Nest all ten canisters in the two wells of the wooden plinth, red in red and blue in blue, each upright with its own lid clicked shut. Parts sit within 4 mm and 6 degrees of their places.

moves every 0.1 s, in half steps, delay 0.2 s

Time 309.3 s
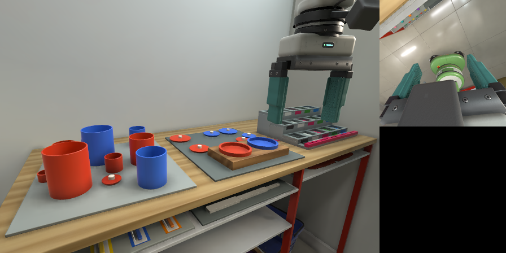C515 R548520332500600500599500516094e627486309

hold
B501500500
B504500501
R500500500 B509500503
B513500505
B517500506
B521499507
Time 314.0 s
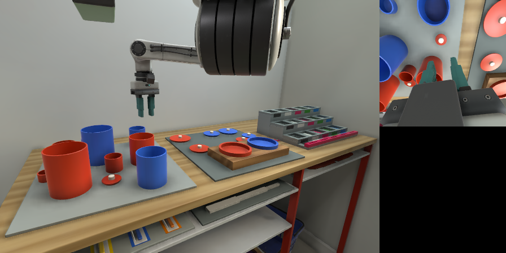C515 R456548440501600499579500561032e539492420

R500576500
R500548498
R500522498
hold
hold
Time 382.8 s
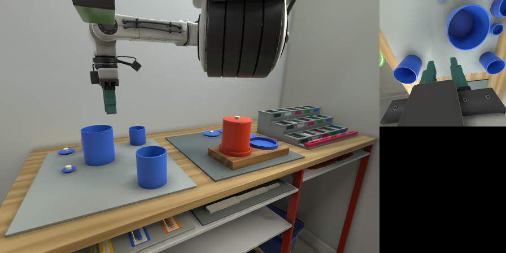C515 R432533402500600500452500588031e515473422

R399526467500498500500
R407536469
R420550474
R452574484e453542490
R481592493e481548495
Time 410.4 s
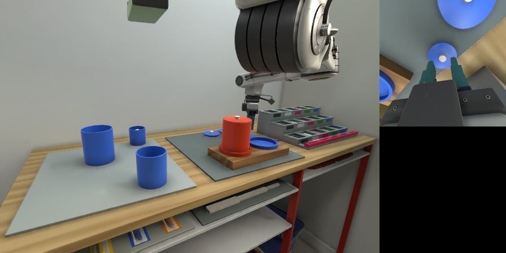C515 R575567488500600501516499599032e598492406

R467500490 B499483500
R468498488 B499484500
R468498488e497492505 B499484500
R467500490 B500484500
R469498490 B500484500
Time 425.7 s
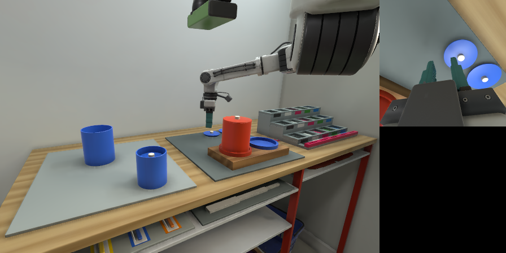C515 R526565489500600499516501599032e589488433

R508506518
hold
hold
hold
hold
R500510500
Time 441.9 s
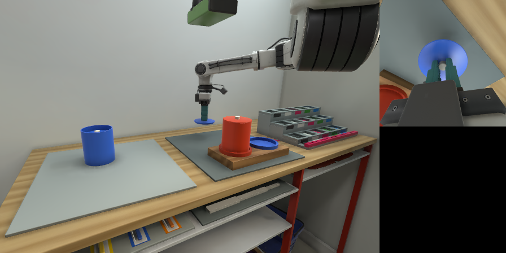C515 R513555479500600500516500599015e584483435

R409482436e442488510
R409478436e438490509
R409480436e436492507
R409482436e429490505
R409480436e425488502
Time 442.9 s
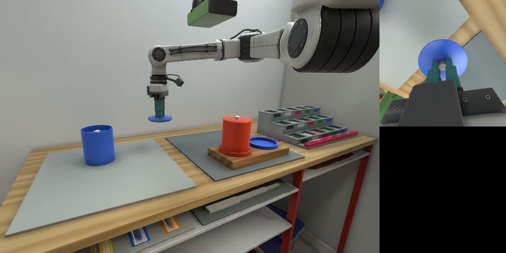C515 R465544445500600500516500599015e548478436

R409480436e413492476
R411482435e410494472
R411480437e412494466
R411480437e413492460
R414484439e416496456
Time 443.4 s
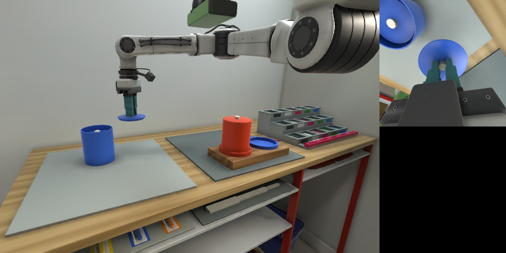C515 R441539428501600500516500599015e524476430

R421486445e420500455
R442492459e441504465
R465498475e465502477
R484498490
hold
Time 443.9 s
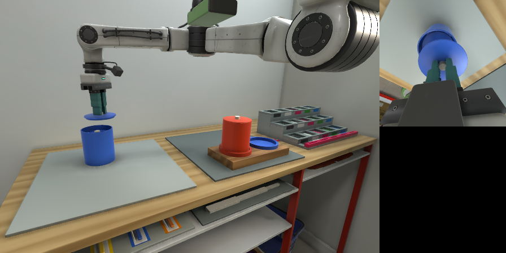C515 R421536414501600500516500599015e507476420

hold
hold
R500518500
R500536500
R500546500
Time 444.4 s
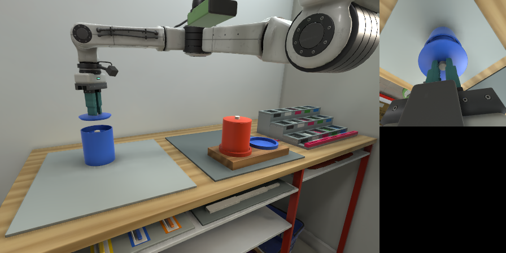C515 R420536414500600500516500599015e506475419

R500542498
R500538498
R500532500
R500528500
R500534498
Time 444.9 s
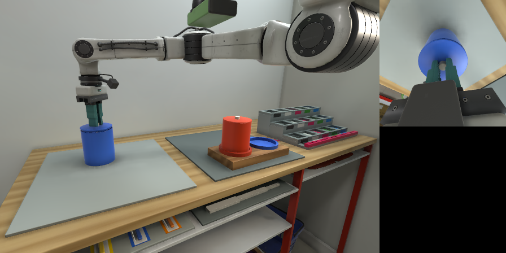C515 R420547414500600500516500599015e506482419

R500536498
hold
hold
R502522499
R502510499
R504482499
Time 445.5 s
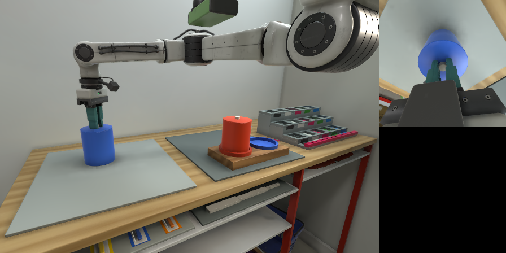C515 R420548414500600500516500599016e506483420

R510452500
R532422506e531452518
R558414508e558442531
R581420514e577450540
R595432515e591458541
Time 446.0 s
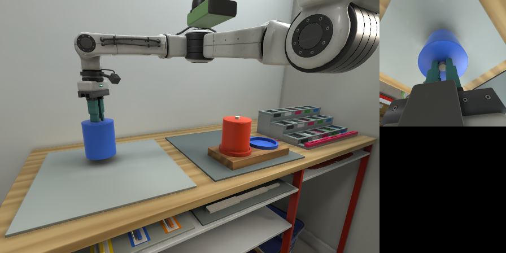C515 R423540414500600500516500599016e509479421

R605442518e599462539
R609452517e603470534
R611458517e611470527
R613462518e610476521
R613464518e614476514
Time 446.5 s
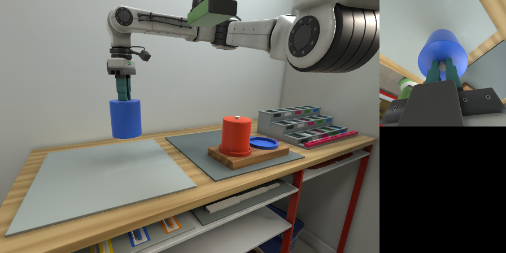C515 R450522418500600500516500599016e538466433

R613466518e612480507
R613466518e614480499
R613468518e613484493
R613468518e614490487
R613468518e614490479
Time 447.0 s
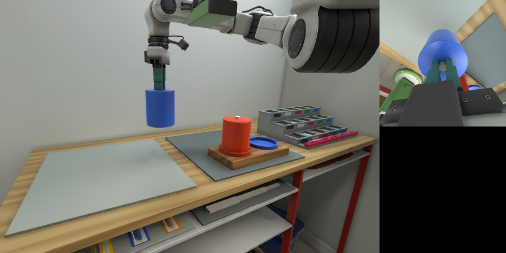C515 R480514423500600500516500599016e568462434

R613468518
R613468518
R613466518
R613466518500500500500e605498452
R615468518e603496443
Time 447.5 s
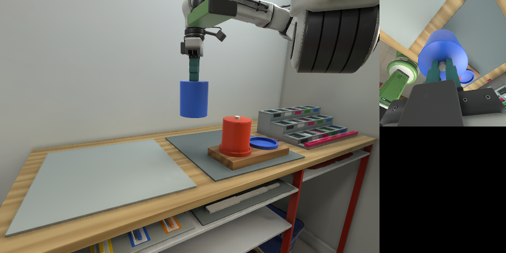C515 R509506428500600500516500599016e597461427

R615470518e600478428
R615474518e593480424
R615478520e587494425
R615492520e580494419
R613508518e574504419
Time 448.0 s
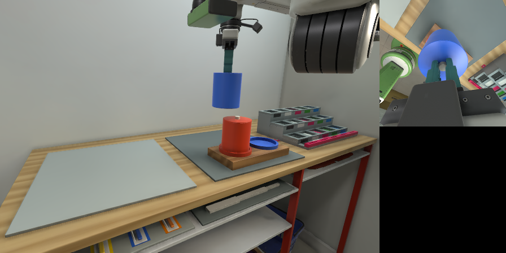C515 R539499433500600500516500599016e622459409

R605530516e564510423
R595552515e557518430
R580574512e546540448
R560590509e535560467
R536600505e525566482
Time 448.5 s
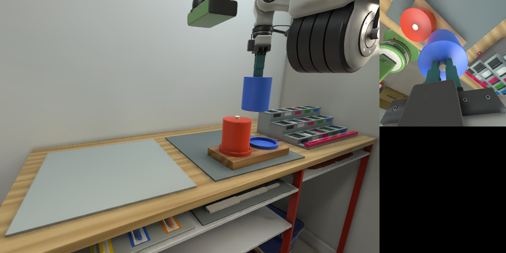C515 R567507438500600500516500599016e639464390

R520594503e517562490
R508572500e509546496
R500544500
R498518500
R500504500
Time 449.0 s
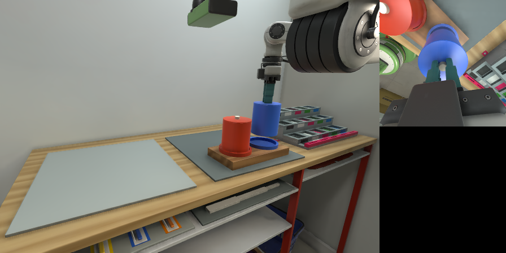C515 R574530439500600500516500599016e643477388

hold
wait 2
R500500500
R498504500
R498508500
R498508500
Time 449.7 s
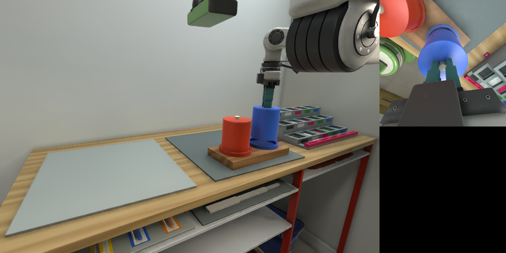C515 R574532439500600500516500599016e643479388

R500508500
R500508498
R500510498
R500508500
R500508500
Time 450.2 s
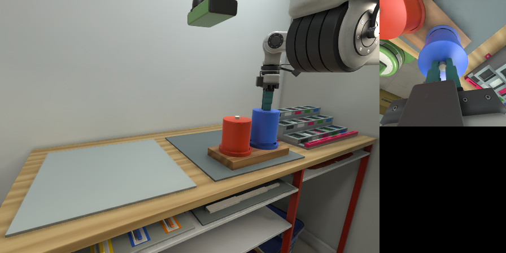C515 R574535439500600500516500599016e643481388

R500508500
R500510500
R500508500
R500506500
R500502498
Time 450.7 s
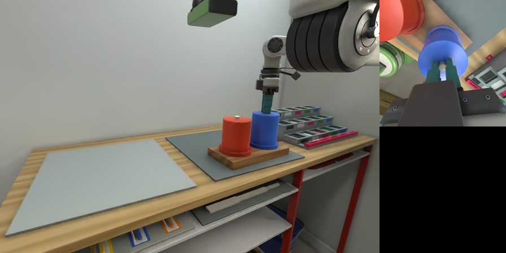C515 R574538439500600500516500599016e643483388

R500502498500500500510
R500500500500500500504
hold
hold
hold
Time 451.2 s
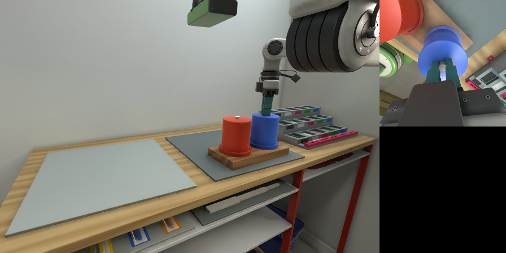C515 R574540439500600500516500599016e643484388

hold
hold
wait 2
R500490498
R499476498
R499454496
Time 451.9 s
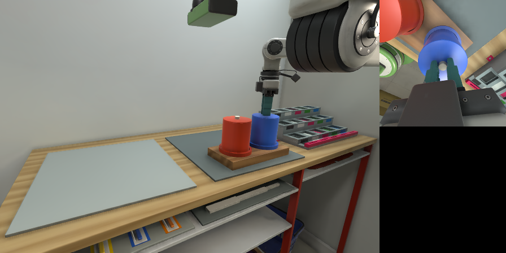C515 R574539439500600500516500599020e643483388

R500434494500500500540
R498418485500500500540
R498412477500500500540
R496416474500500500540
R496428474500500500540
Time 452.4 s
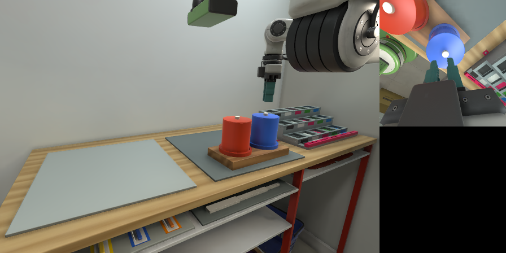C515 R573521436500600500516500599029e643473386

R497450481498500500540e498464485
R499470487498500500540
R500486494500500500538
hold
hold
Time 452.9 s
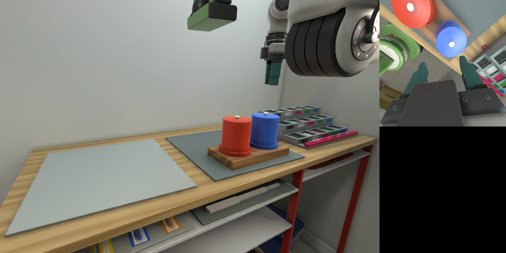C515 R573509432500600500516500599074e643465383

hold
hold
hold
hold
hold
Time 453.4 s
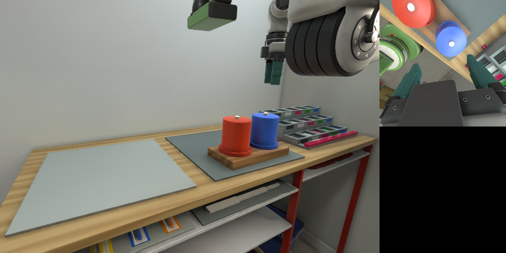C515 R573509432500600500516500599094e643465383

hold
hold
hold
hold
hold
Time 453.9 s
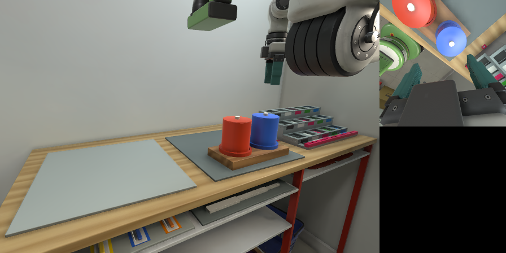C515 R573509432500600500516500599094e643465383

done
